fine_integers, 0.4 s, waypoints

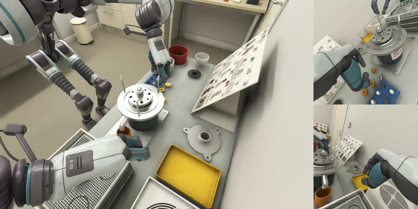R 857 -357 180, 15 46 -87, 69 58 43, 15, tips 21 40 153, 30 76 154, 6 75 154. L 738 0 109, 6 -3 -100, -85 51 -6, 11, tips 24 -36 134, 26 -80 136, 9 -54 93. Base. Camera 978 -442 540, -31 55 -77, 86 50 1
85682,-35718,18004,-11843,-27548,-7716,1477,2139,4028,15338,2968,7552,15424,598,7536,15412,73787,-34,10941,-15293,27060,-863,1058,2440,-3619,13356,2610,-8027,13561,875,-5406,9282,0,0,0

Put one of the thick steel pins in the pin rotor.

85674,-35712,17997,-11844,-27549,-7712,1480,2159,4033,15339,2966,7551,15388,596,7564,15444,72866,410,7940,-20781,22860,-794,1091,2445,-3593,13368,2608,-8041,13568,875,-5439,9248,1,-10,0
